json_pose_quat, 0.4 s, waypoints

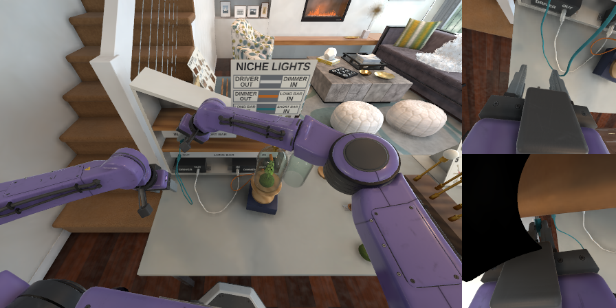R 561 246 264, 26 64 -72, 10 -76 -64, 12. L 403 271 177, 35 -3 -94, 14 -99 9, 49. Base. Camera 129 11 673, 68 9 -73, 14 -99 0
{"right": {"position": [0.561, 0.246, 0.264], "rotation": [0.347, -0.927, 0.000, -0.143], "gripper": 0.012}, "left": {"position": [0.403, 0.271, 0.177], "rotation": [0.030, 0.981, 0.079, 0.174], "gripper": 0.049}, "base": [0.000, 0.000, 0.000]}

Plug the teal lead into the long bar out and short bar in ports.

{"right": {"position": [0.578, 0.250, 0.263], "rotation": [0.348, -0.926, 0.000, -0.144], "gripper": 0.000}}
